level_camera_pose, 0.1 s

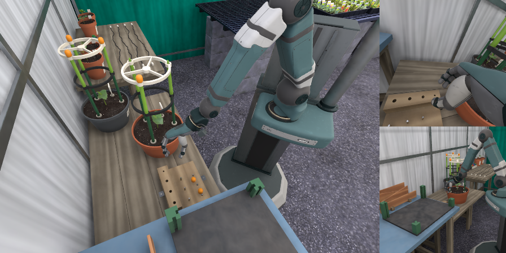R -58 624 415, -9 91 -41, -98 0 21, 38, tips 15 20 124, 24 74 125, 6 73 126. Base. Camera 813, 1 74 67, 100 -1 0
R485656354491591459402500521038t500500500i500500500m500500500 B500500500

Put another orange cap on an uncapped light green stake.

R492669353489589456403500523038m500501500
